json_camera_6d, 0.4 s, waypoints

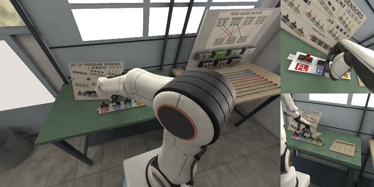R -186 61 764, 0 73 69, 2 -69 73, 6, tips 25 46 154, 25 87 157, 9 61 105, -14 57 94, -30 56 84. Base. Camera 1492, 0 -72 -70
{"arm": {"position": [-0.186, 0.061, 0.764], "rotation": [-1.000, -0.014, 0.019, 0.023, -0.687, 0.726], "gripper": 0.006, "thumb": [0.025, 0.046, 0.154], "index": [0.025, 0.087, 0.157], "middle": [0.009, 0.061, 0.105], "ring": [-0.014, 0.057, 0.094], "little": [-0.030, 0.056, 0.084]}, "base": [0.000, 0.000, 0.000]}

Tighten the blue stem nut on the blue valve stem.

{"arm": {"position": [-0.186, 0.058, 0.764], "rotation": [-0.950, 0.212, -0.230, -0.312, -0.664, 0.680], "gripper": 0.006, "thumb": [0.025, 0.046, 0.154], "index": [0.025, 0.087, 0.157], "middle": [0.009, 0.061, 0.105], "ring": [-0.014, 0.057, 0.094], "little": [-0.030, 0.056, 0.084]}, "base": [0.000, 0.000, 0.000]}
